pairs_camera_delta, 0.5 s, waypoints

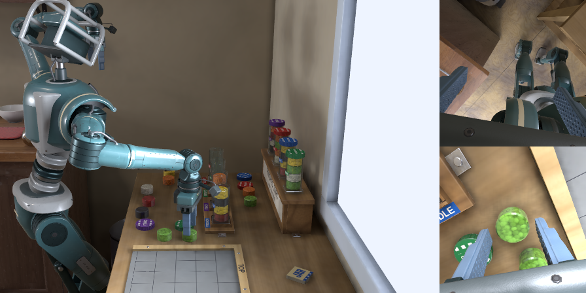R -90 240 1586, -1 95 32, -21 31 -93, 56. L -493 -327 2111, -2 95 31, 52 27 -81, 110. Base. Camera 761, 2 -95 -31

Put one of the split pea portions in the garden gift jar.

R: position x=-1 y=+11 z=+4 | L: position x=+0 y=+0 z=+0
